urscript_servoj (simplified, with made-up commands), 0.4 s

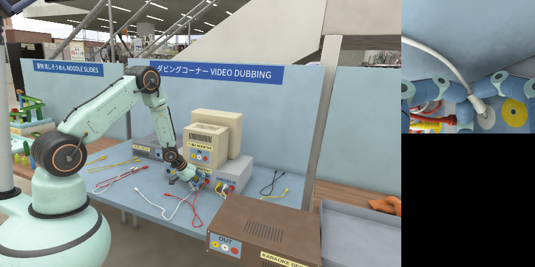R joints 14 45 113 39 -23 -67, 526 -208 22, 46 -39 -80, 88 29 36, 6, tips 0 -10 131, 13 6 133, -9 2 131. Torso joints 295. Base. Camera -439 -662 622, 86 41 -29, 44 -90 4
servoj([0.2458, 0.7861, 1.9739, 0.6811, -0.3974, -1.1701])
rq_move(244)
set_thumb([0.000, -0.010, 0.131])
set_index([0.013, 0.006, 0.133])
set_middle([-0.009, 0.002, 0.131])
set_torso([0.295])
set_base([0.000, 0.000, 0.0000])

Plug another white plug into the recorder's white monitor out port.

servoj([0.3709, 0.7967, 2.1085, -0.0844, -0.7045, -0.7064])
rq_move(255)
set_thumb([0.000, -0.003, 0.127])
set_index([-0.001, -0.001, 0.124])
set_middle([0.001, -0.001, 0.124])
set_base([0.000, 0.000, 0.0001])
